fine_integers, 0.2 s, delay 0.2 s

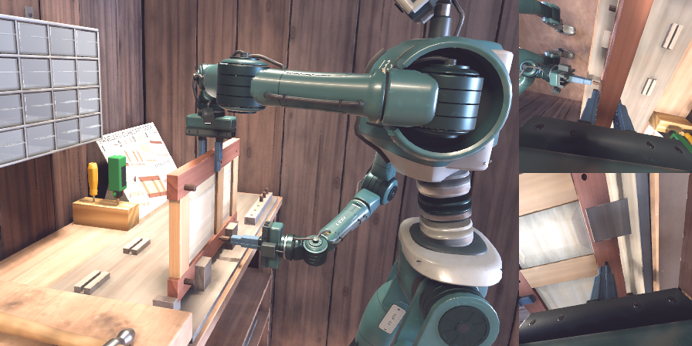R 438 -124 829, 100 -2 0, 0 0 -100, 0. L 495 -74 1035, 0 0 -100, 100 -2 0, 24. Base. Camera 191 906 1279, 18 -95 -24, -98 -20 5
43775,-12415,82940,-12001,12238,-12289,0,49547,-7386,103521,22366,22021,-17,2391,0,0,0

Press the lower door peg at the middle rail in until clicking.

45830,-12388,82937,-12012,12241,-12289,22,49574,-7383,103457,22350,22029,15,27,-26,-4,-5
